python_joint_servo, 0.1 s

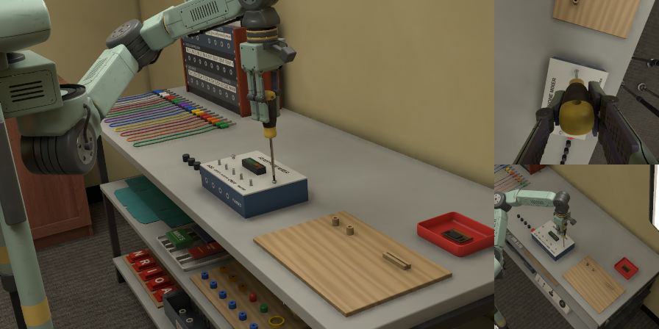R joints -48 109 67 105 65 106 14, 650 -69 224, 0 0 -100, -98 -19 0, 30. Torso joints 609. Base. Camera -8 -1182 576, 44 83 -34, 86 -50 -8
arm.servo_j([-0.834, 1.902, 1.169, 1.837, 1.132, 1.848, 0.245])
arm.gripper.move(0.030)
torso.move(0.609)
base.move(0.000, 0.000, 0.000)

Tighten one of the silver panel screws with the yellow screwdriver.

arm.servo_j([-0.829, 1.890, 1.172, 1.829, 1.139, 1.851, 0.762])
arm.gripper.move(0.019)
torso.move(0.610)
